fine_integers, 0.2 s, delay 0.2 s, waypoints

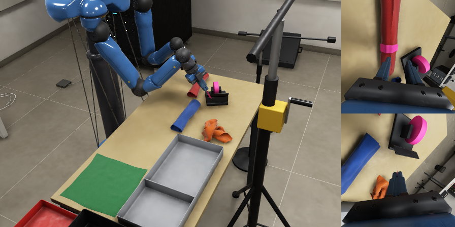R 587 -56 155, 43 22 -88, 47 77 42, 1. L 450 130 89, 53 0 -85, 85 0 53, 40. Base. Camera 1190 -1476 1165, -40 69 -60, 89 46 -6
58674,-5597,15509,8151,26140,4887,146,44959,13013,8879,19084,19103,5443,4005,0,0,0

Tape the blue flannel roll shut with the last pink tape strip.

57477,-7801,14803,11081,25102,4177,0,44933,12998,8946,19084,19103,5444,4006,1,1,0
